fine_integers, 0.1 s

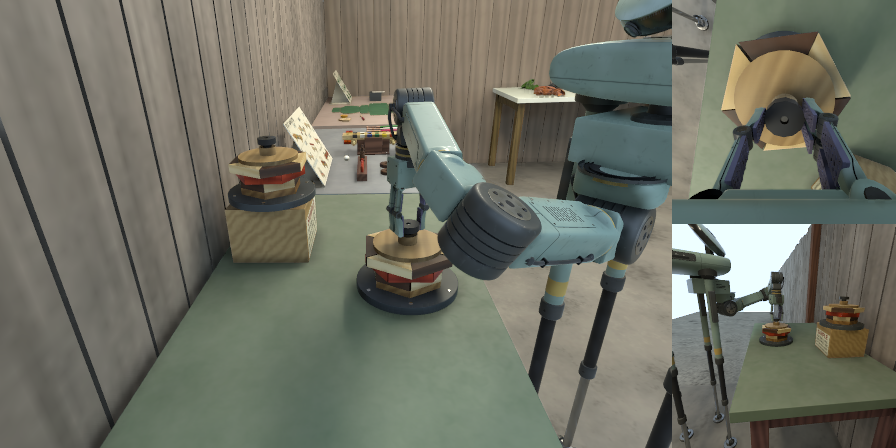R 443 -285 156, 0 0 -100, 99 -15 0, 45. Base. Camera 949 362 531, -41 -81 -42, -88 47 -4
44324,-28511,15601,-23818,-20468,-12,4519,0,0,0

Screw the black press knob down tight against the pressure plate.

44407,-28567,15601,-23818,-20468,-12,5639,6,-2,0
